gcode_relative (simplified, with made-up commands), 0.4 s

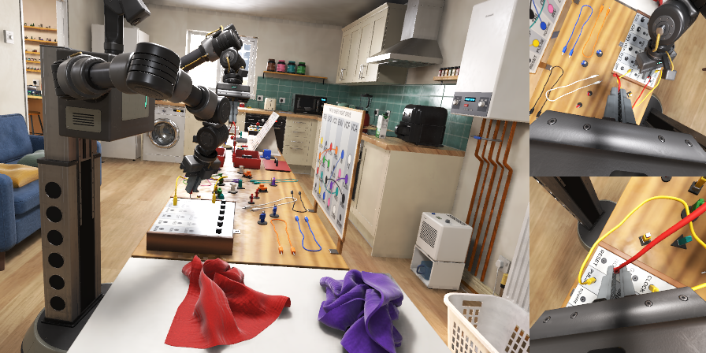R 403 -180 891, -36 31 -88, 64 76 1, 9. L 495 -54 1107, 14 -40 -91, -94 -34 0, 2. Base. Camera 716 -1257 1215, -8 97 -23, 99 10 10

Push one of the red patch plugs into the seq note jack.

T1 G91 G1 X0.0 Y0.1 Z-1.7 A0.0 B0.0 C0.0 S0.1
T2 G91 G1 X0.1 Y0.0 Z-1.7 A0.0 B0.0 C0.0 S0.0
